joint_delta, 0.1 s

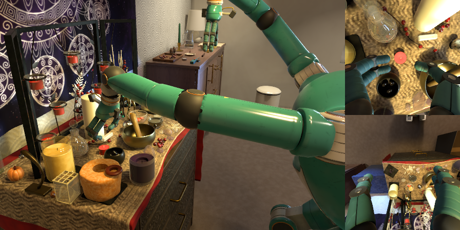R joints 169 72 -94 81 -55 115 139, 487 -227 354, 0 0 -100, 0 100 0, 126, tips 0 -75 146, 12 74 147, -12 74 147. L joints 128 40 -80 39 -85 72 -74, 786 119 78, 33 -15 -93, -23 -97 7, 46, tips 0 32 129, 12 -31 130, -12 -31 131. Torso joints 252. Camera 284 867 517, 29 -88 -39, -95 -32 1

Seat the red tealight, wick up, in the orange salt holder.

L492496499497498492499501t500500500i500500500m500499500
